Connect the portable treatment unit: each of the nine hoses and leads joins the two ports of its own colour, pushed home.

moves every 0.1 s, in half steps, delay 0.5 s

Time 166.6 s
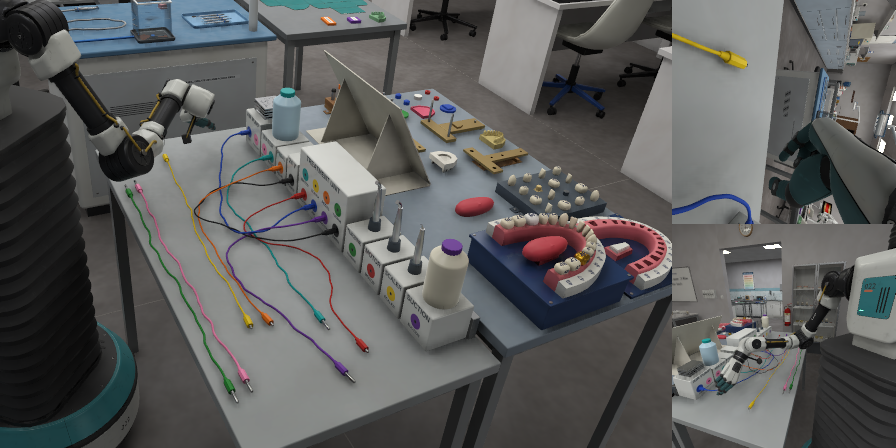C534 R432732711542567562412512547013t515527625i515566626m507543574r490540566l479539559e404698598

R468496470497464506500
R464498467497464506500
R464498467499464507500
R466502466499466507500
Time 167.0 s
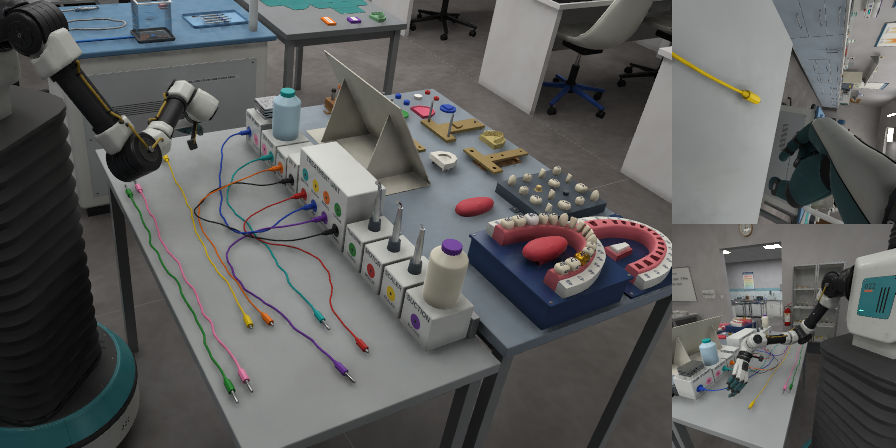C534 R422734703520569569402509519013t515527625i515566626m507543574r490540566l479539559e412692592

R470506471499470507500
R473512476498478505500
R480514484497486504500
R488510491498492501500
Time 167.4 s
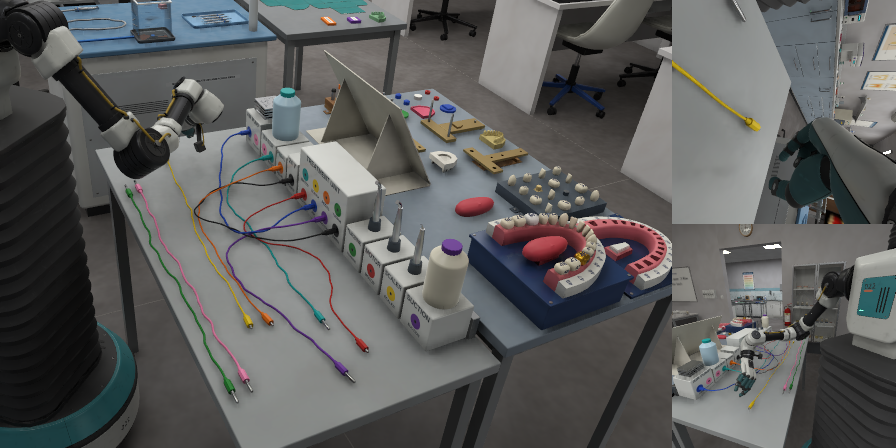C534 R416733697501571571400506496013t515527625i515566626m507543574r490540566l479539559e415689592

R495502498498496501500
hold
hold
hold
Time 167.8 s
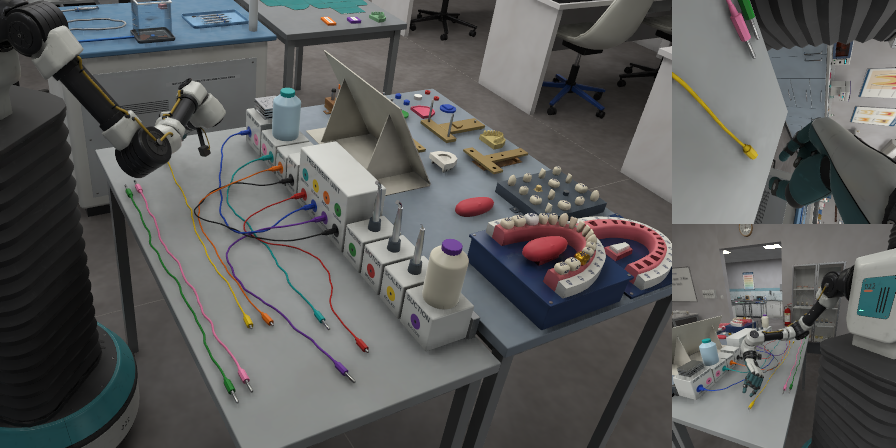C534 R409735691483570569403501475013t515527625i515566626m507543574r490540566l479539559e415689592

R497510499
R495524498500502500500
R492536498
R492540498500502500500
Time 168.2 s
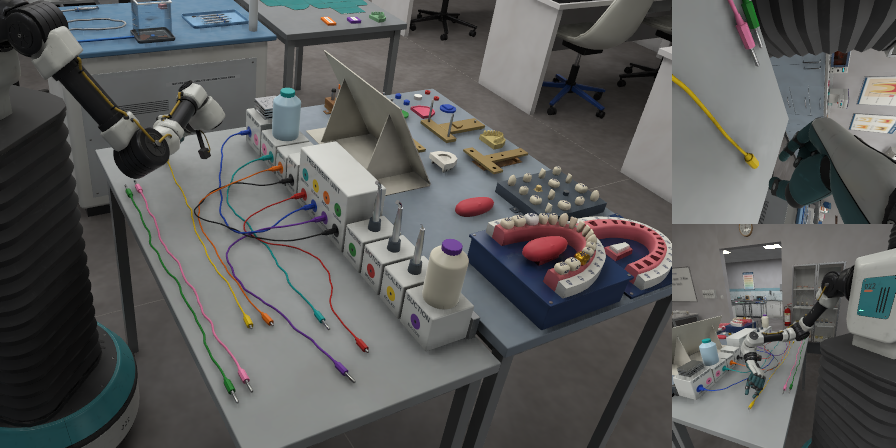C534 R408737690480571568404500472013t515527625i515566626m507543574r490540566l479539559e414690593

R495536498
R498528501
R498520501
R498514501
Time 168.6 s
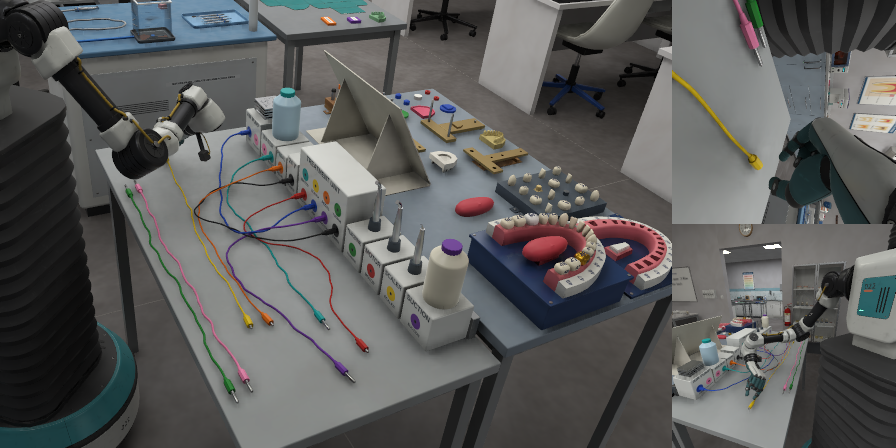C534 R407739689480571568404500472013t515527625i515566626m507543574r490540566l479539559e413691593

R497506499
R497502499
hold
Rt501506500i501495500
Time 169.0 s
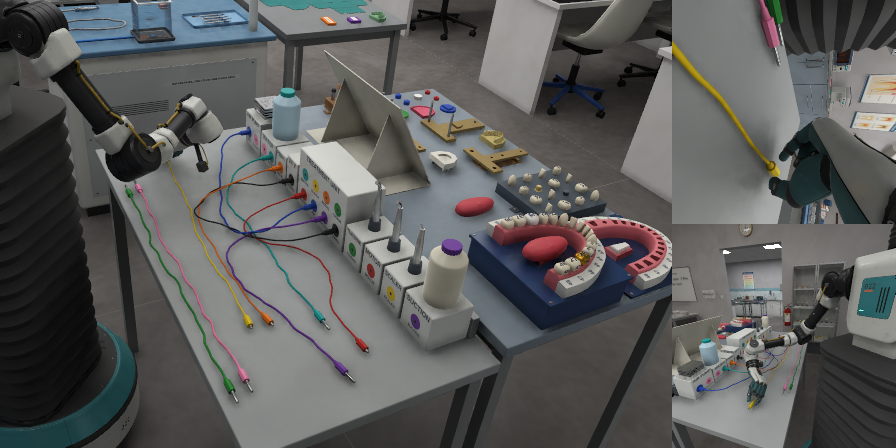C534 R406747689481571568404500473013t515527625i515566626m507543574r490540566l479539559e409694595

hold
Rt501506500i501494500
Rt501506500i501493500
Rt501506500i501492500
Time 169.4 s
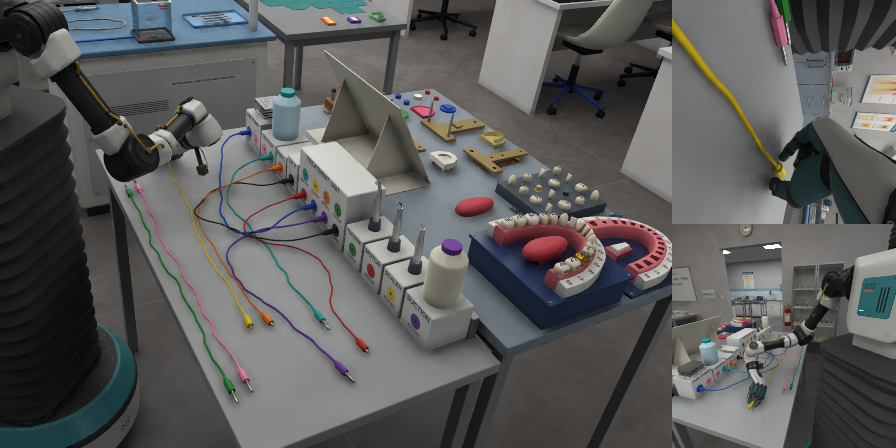C534 R406749689481571568404500473013t514527625i515566625m507543574r490540566l479539559e408695595

R501502502t500506499i501491499
Rt500502499
Rt501510497i502485495m500500499r500500499
Rt502518493i504476491m500500497r500500497l501501498
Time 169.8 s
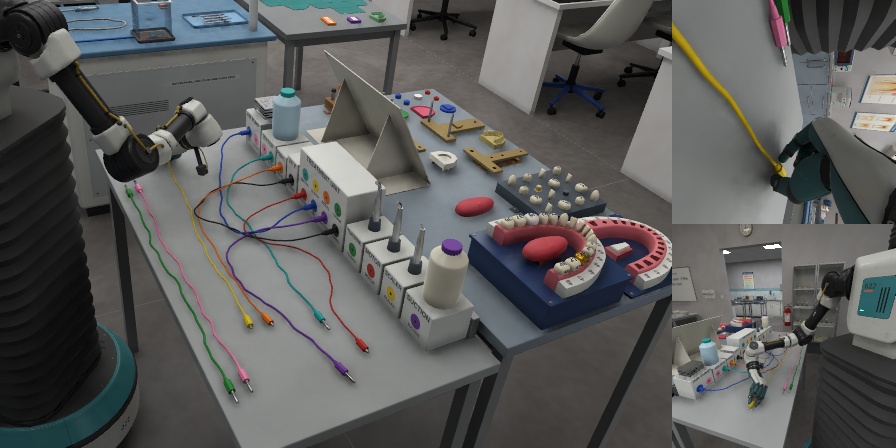C534 R406749689480571568404499473006t514532625i515564626m507543574r490540566l479539559e408695595

Rt503525490i506471487
Rt503524490m500500497r500500497l501501497
Rm500500497r500500497
Rm500500497l500500498
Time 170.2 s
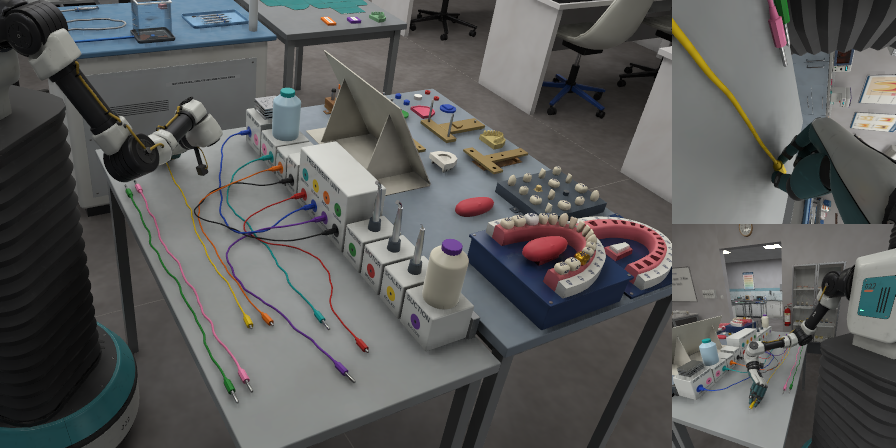C534 R406749689480570568404499473002t515535625i515562627m507543574r490540566l479539559e408695595

Rm500500497r500500497l500500498
hold
Rm500500497r500501497l500501498
R501490502
R505466504m500500497l500501498
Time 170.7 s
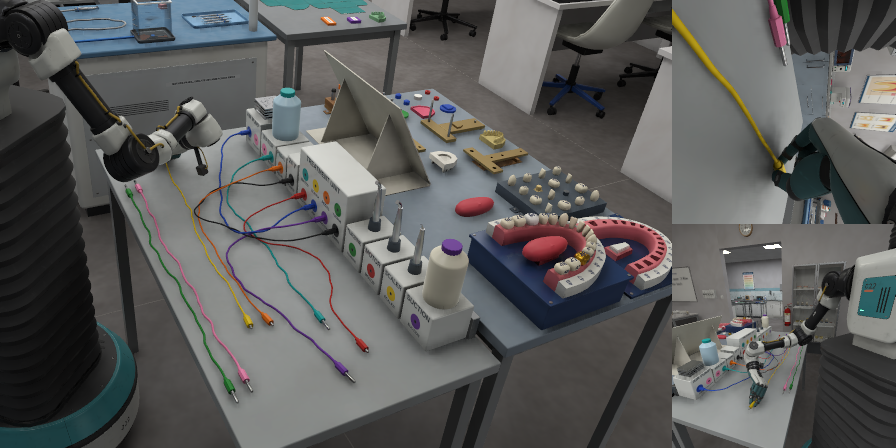C534 R406749689480570568404499473000t515537624i515560626m507544569r490540561l479540556e408695595

R508438511499506498500t502520492i504476490m500500497r499501498l500501498
R518420520498514496500t501513496i503483494m500501498
R523422526495522496500t501511497i501485495m500501498r500501499
R529438532495532496500r500502499
R531460536494536494500t503513496
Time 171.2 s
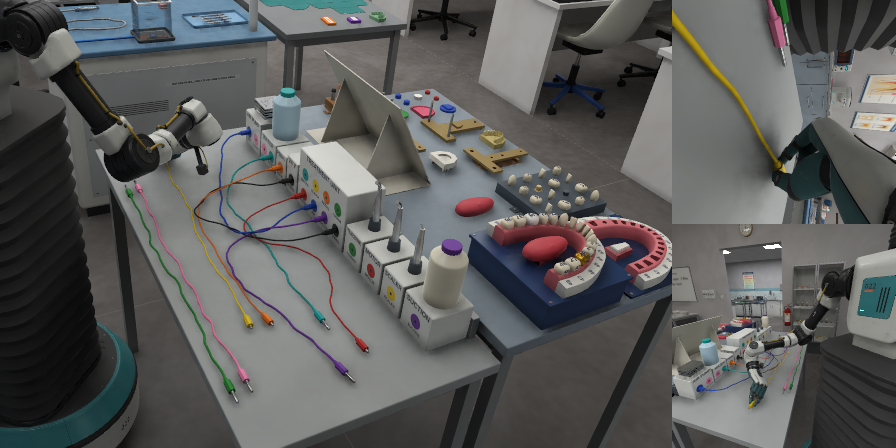C534 R406748689480571568404499473000t515537624i515559626m507544566r490541558l479541553e408695595

R532474537494538494500t503514495
R534480541494538494500t502513496i502486496
R537488543494538494500t502514495i503485495
R544492547494534494500t501512496i502486495
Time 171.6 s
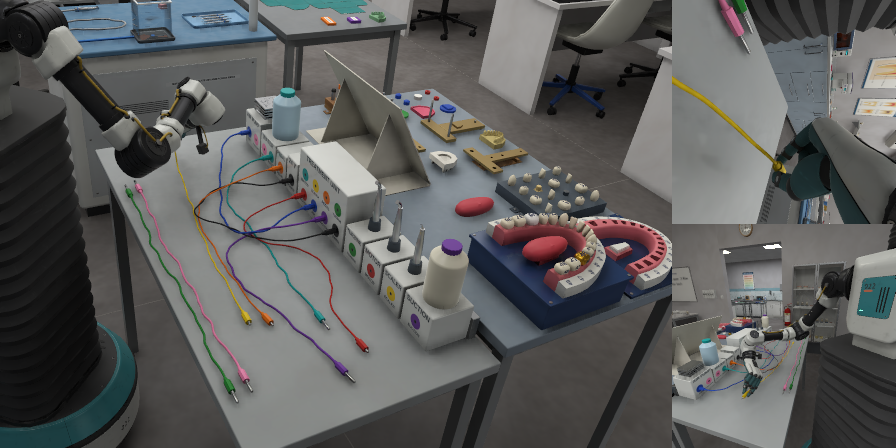C534 R412732694493573568401502488002t514535625i515559626m507545562r490542556l478542551e416688592

R545498546494526494500t502514495i503485494
R541500542497518495500t502517494i503483493
R532502533t502519493i503481493
R519502519t501516495i502482494
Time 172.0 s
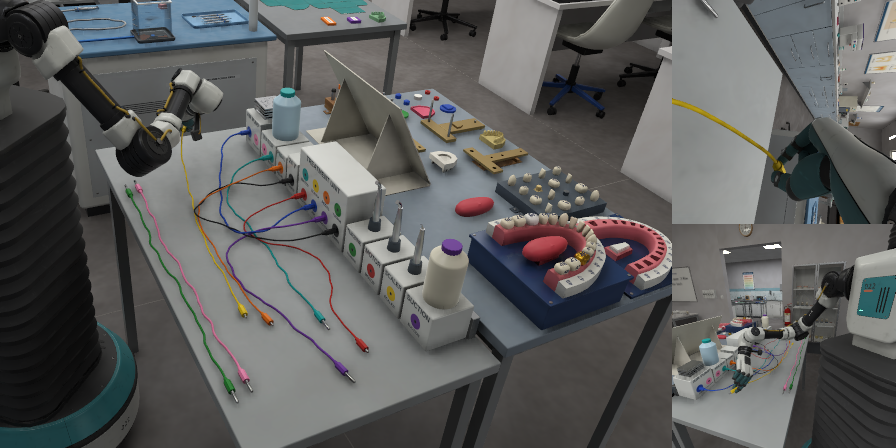C534 R419728701511576564401505511001t515536625i515560627m507545562r490543556l478542551e415689594

R507498508500500500500t501512496i502486496
hold
R497496499
hold
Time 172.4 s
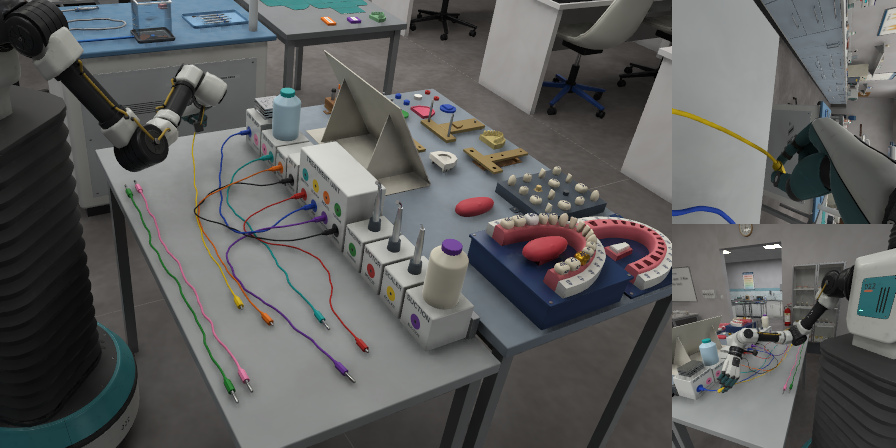C534 R429729710524577559404509528001t516536624i517559626m507545562r490543556l478542551e411693604

hold
B498498498
B494494496
B490489492
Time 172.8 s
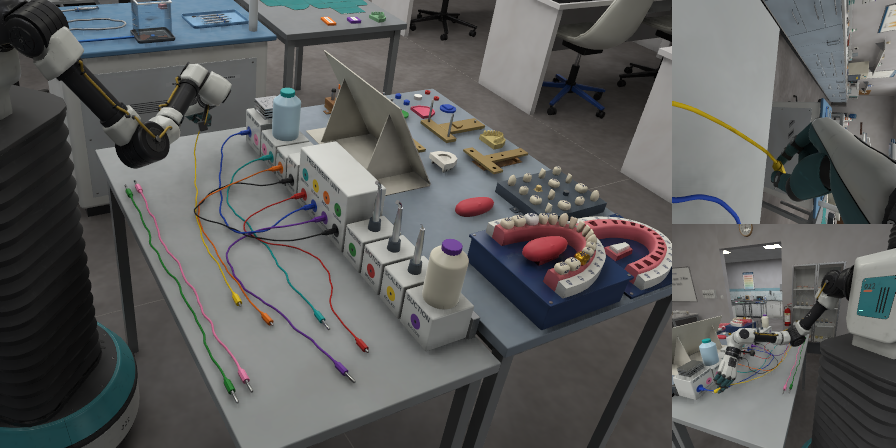C534 R431729712524577559404509528001t515536625i516559627m507545562r490543556l478542551e411693607

B486485489
B482481486
B479478484
B476475481
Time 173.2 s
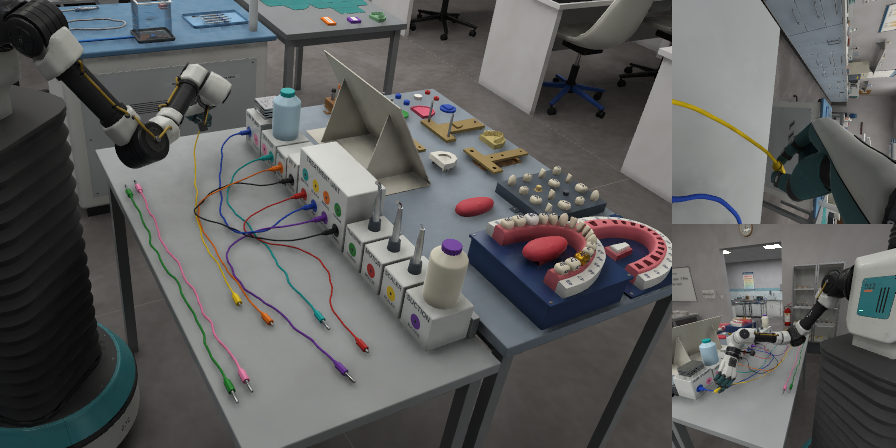C534 R432729711525577559405509528002t515536624i516559627m507545562r490543556l478542551e411693607

B473473479
B470470478
B469469477
B469468476
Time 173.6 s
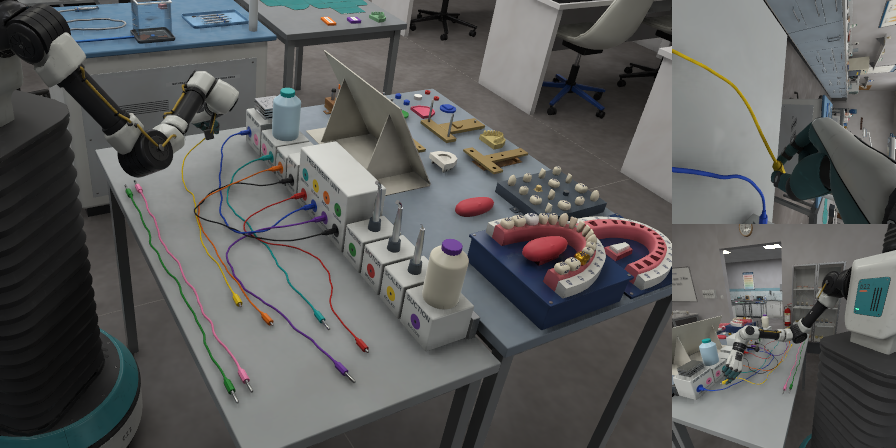C534 R440729699527577558406509532001t515536624i516559627m507545562r490543556l478542551e416693596

B468467475
B468467475
B468468476
B470470477
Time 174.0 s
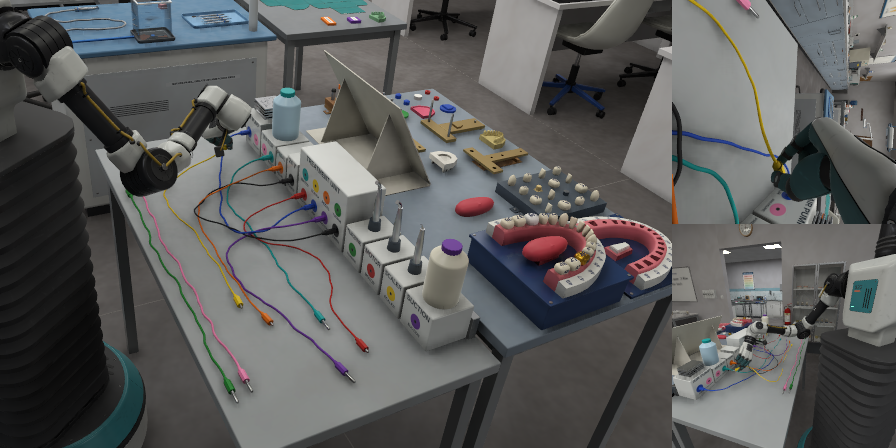C534 R453729676530577556408509537001t515536624i516559627m507545562r490543556l478542551e422693576

B472471478
B474473480
B477476482
B480479484
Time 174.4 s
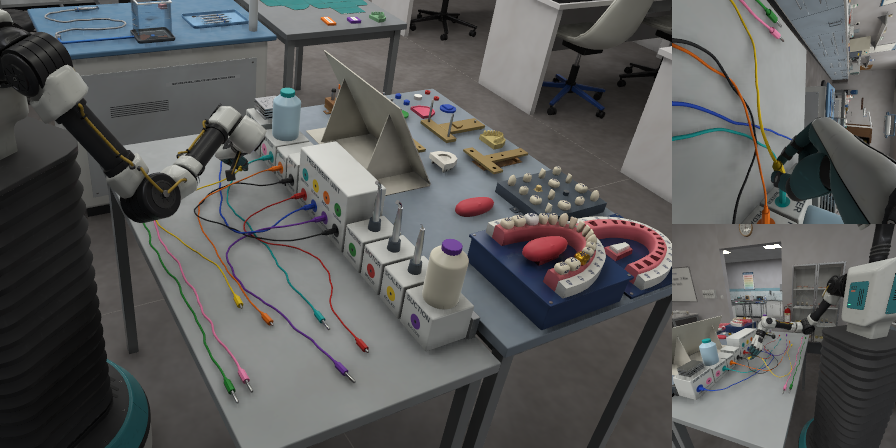C534 R468729645535577553411509545001t515536624i516559627m507545562r490543556l478542551e429693546

B484483487
B487487490
B491491494
B496496497
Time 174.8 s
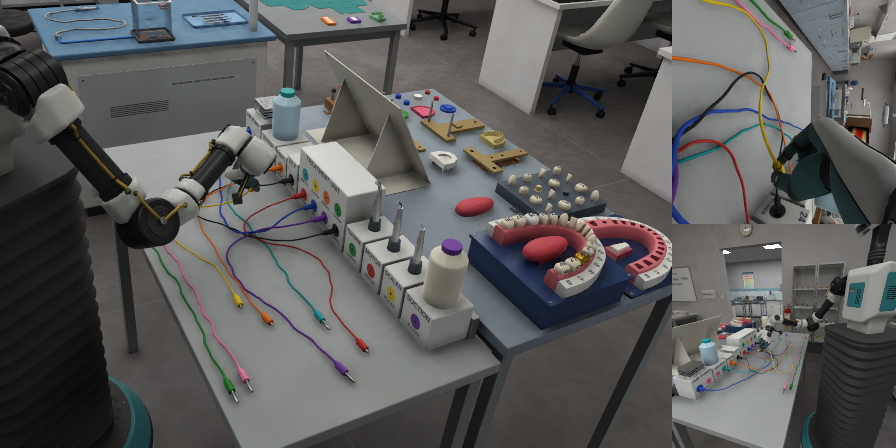C534 R476729623538577551414509550001t515536624i516559627m507545562r490543556l478542551e432693529

hold
hold
hold
hold
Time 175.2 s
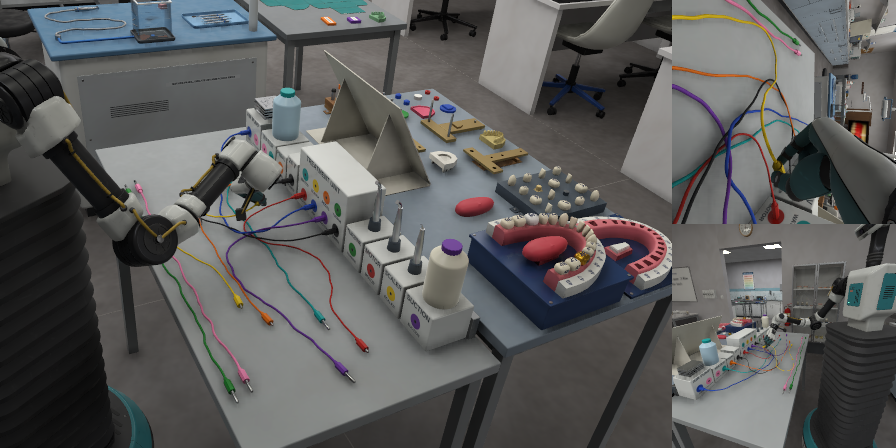C534 R481729609540577550416509553001t515536624i516559627m507545562r490543556l478542551e434693514

hold
hold
hold
hold
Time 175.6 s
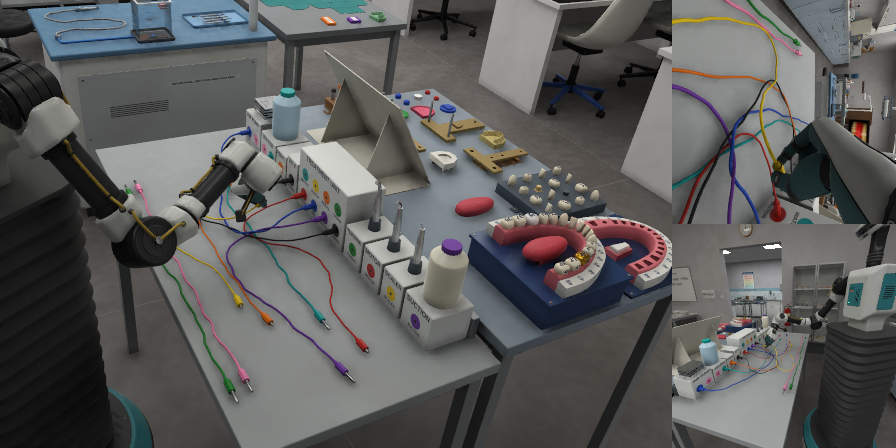C534 R481729609540577550416509553001t515536624i516559627m507545562r490543556l478542551e434693514

R499494503
R513480507502504499500
R527466512502510499500
R535462518504522500500
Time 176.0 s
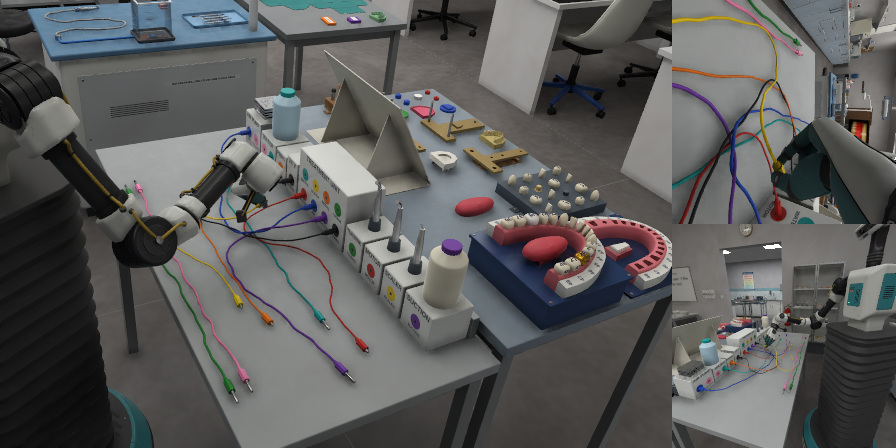C534 R482729608540577550416509553001t515536624i516559627m507545562r490543556l478542551e434693513

R531466520509532500500
R529470520511538499500t503514496i502485495
R531476520511538499500
R535482522511538499500t502514496
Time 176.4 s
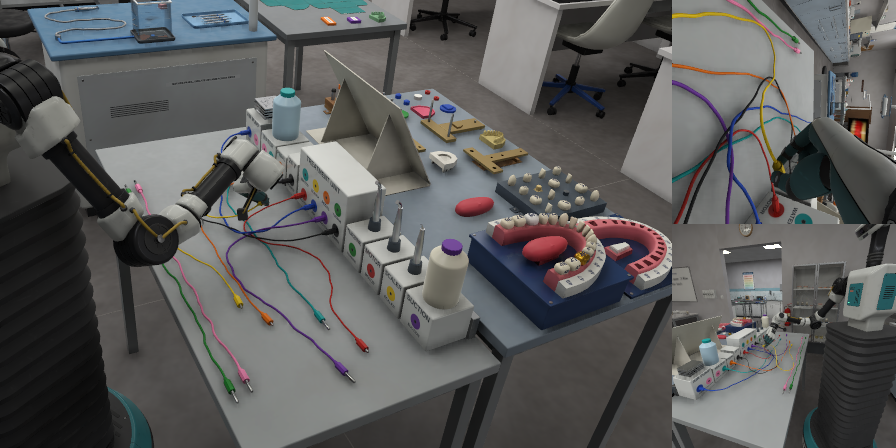C534 R485726610541577549418509556001t515536624i516559627m507545562r490543556l478542551e435692515

R538490525508538498500t501516494i502482493
R547504527506532499500t501518493i503480492
R550514530506522499500t501521492i504478491
R542520523504512498500t501523491i504476490
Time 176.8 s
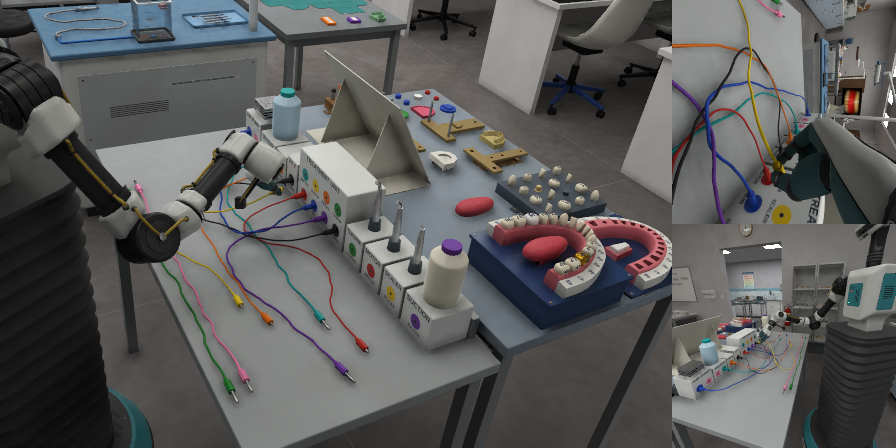C534 R492720613553574542434504575001t517536625i516559627m507545562r490543556l478542551e434693517

R529518516t502525490i504473488
R513510507
R501500502t503518494i500480492
Rt503511496i502486495
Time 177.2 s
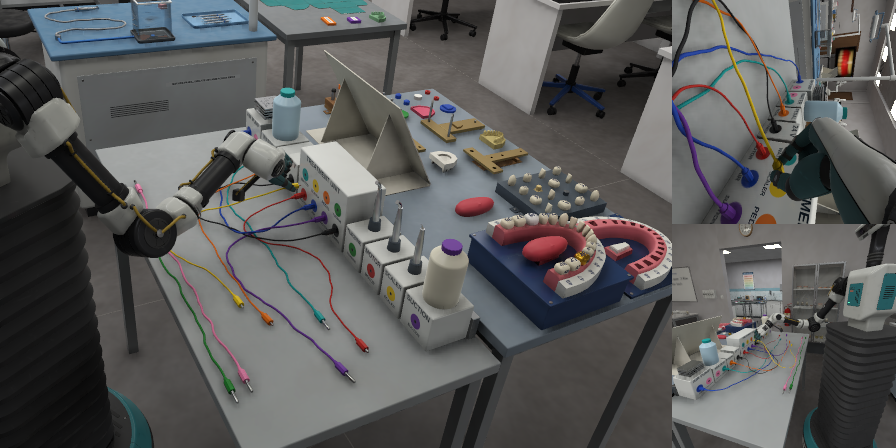C534 R501720618561572534451500587001t517536625i516559626m507545562r490543556l478542551e432695524

Rt502512496
R497496499
Ri502487496
hold
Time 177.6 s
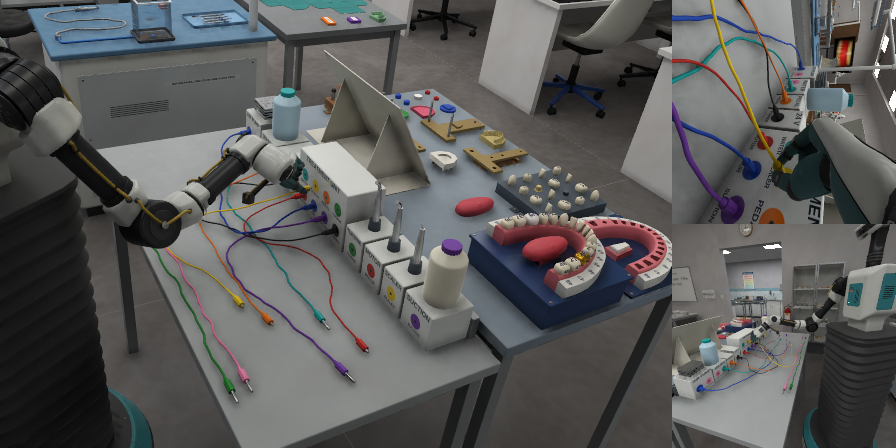C534 R507724621562571532454500589001t515536624i516559626m507545562r490543556l478542551e432694531

R499496503
R503496505
R505494509
R505494509
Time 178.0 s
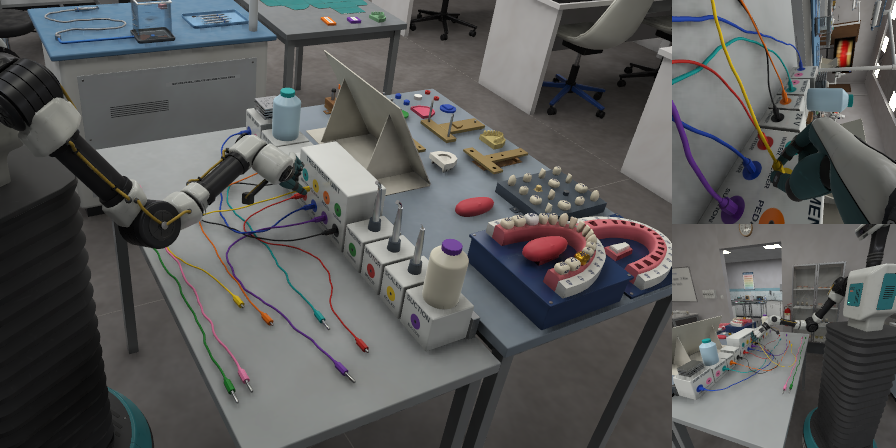C534 R507724621562571532454500589002t516535625i516559626m507545562r490543556l478542551e432694531

R504496507
R501496506
hold
hold
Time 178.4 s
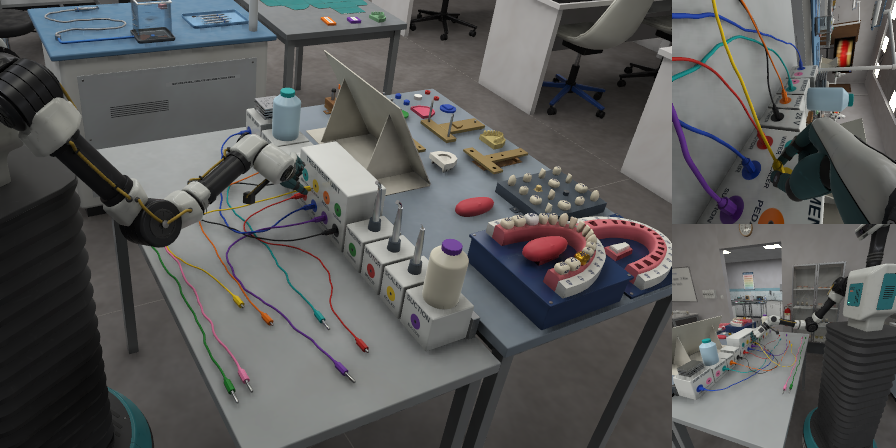C534 R508724622562571532454500589002t516535625i516559626m507545562r490543556l478542551e433694532

hold
hold
hold
R498494496t499513496i502486495
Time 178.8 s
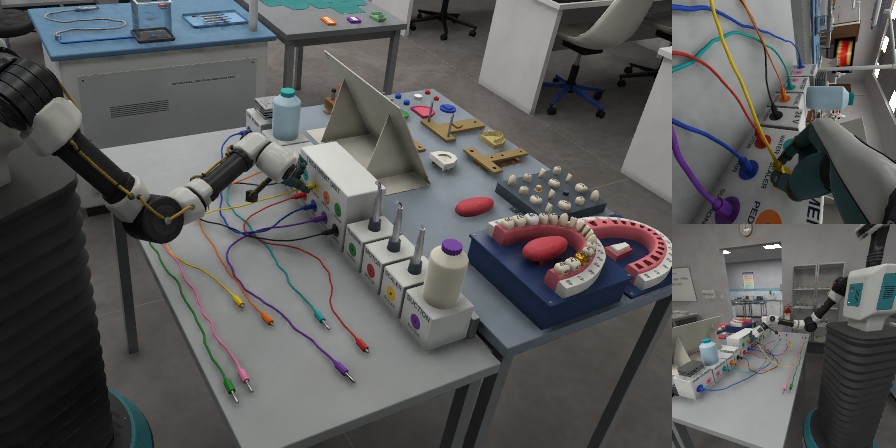C534 R509724623562571532454500589002t516535625i516559626m507545562r490543556l478542551e433693534

hold
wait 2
R496498502499500498500
hold
hold
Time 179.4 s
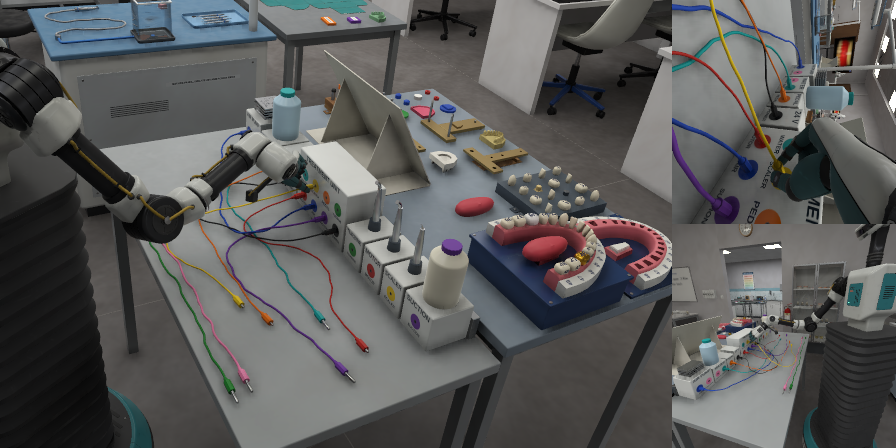C534 R509723623562571532454500589002t516535625i516559626m507545562r490543556l478542551e433693534

R500496500
R501496502
R501496502
R501496502502498499500
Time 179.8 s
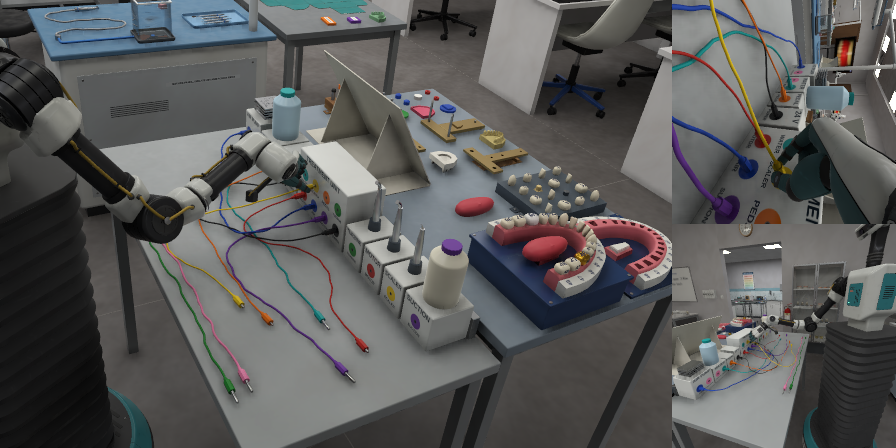C534 R509724623563571532454500589002t515535625i516559626m507545562r490543556l478542551e433693534

R503496501502496499500
R505494502500496500500
R506494503500496500500t501516495i503484494
R506494503499494498500t501518494i503482493
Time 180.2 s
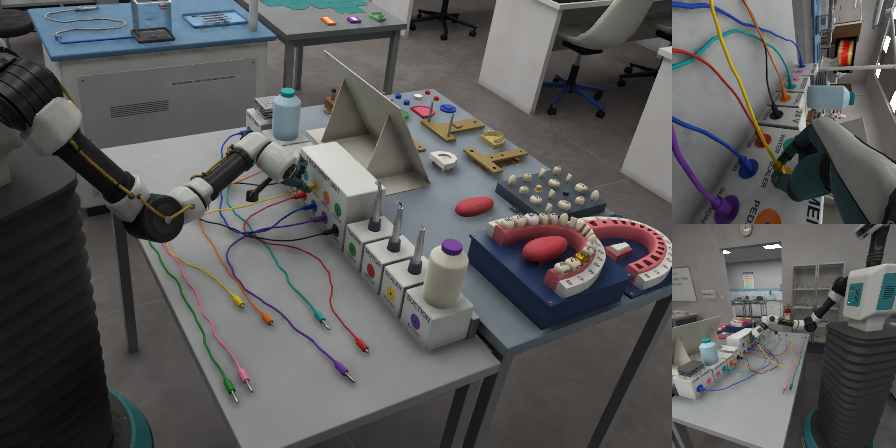C534 R509724623563571532454501589002t515535625i516559626m507545562r490543556l478542551e433693535

R506496503t501520492i504480492
R506496503t501523491i504477491
R505496504502498499500t501525490i504475489
Rt500525490i503474488
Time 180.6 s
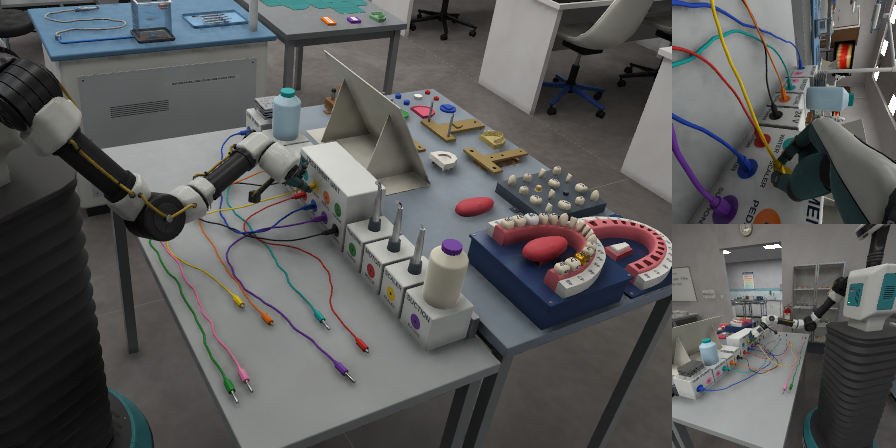C534 R510724624562571534452500588002t516535625i516559626m507545562r490543556l478542551e434692535

hold
R504496503t500524490
Rt501528488i506471486m500500501
R506496503t502537481i508463479
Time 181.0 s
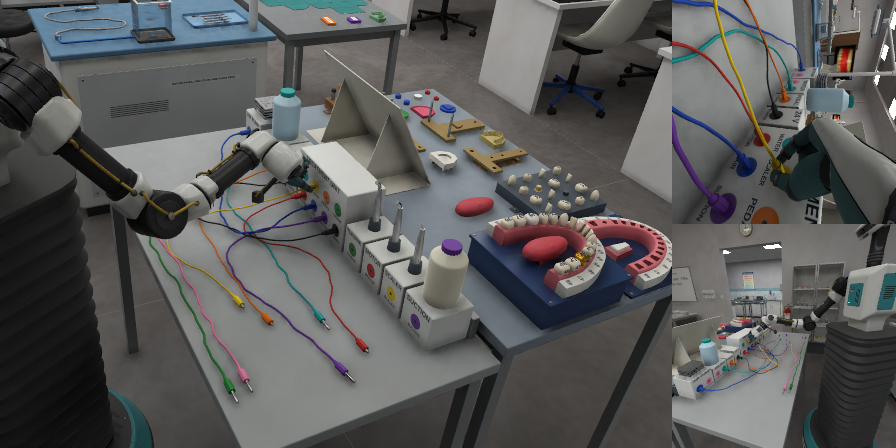C534 R510724624561571535450501586001t517536624i517559626m507545562r490543556l478542551e435691535

R512496505500498500500t502538480i508462478
R515494506499494498500i508461477
R517494507501494497500t502537480
R518496508502494499500
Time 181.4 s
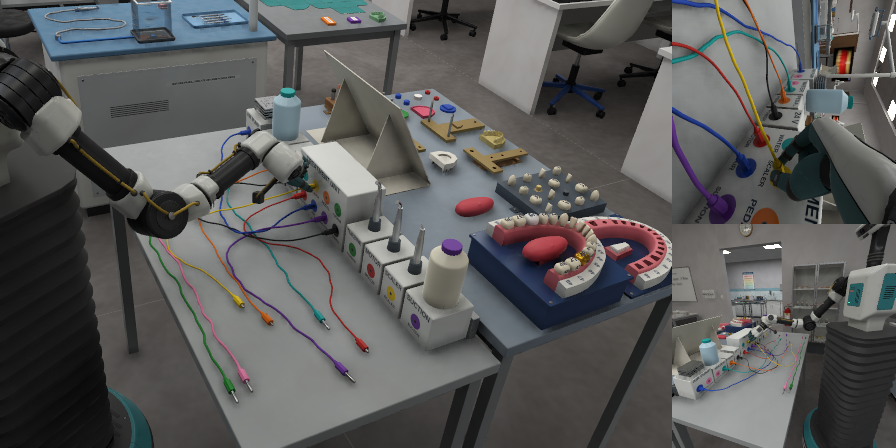C534 R510723624561571536449500586000t517536624i516559626m507545562r490543556l478542551e436691535

R515494508500494500500
R515494508
hold
hold
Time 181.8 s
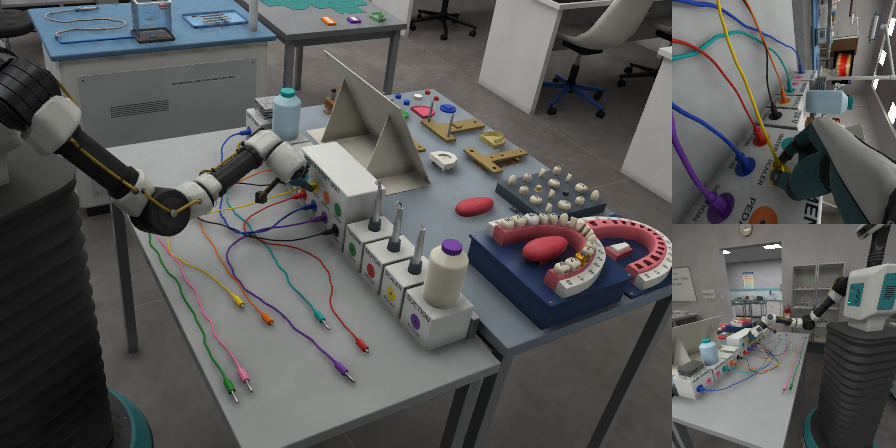C534 R511723624560571537447500585000t517537624i516559626m507545563r490543556l478542551e437690536

R507496505501506497500
R499496503501510497500t501532484i507463480
R492498502501512497500t501530486i506465482
R488498500501512497500t500522491i504474489
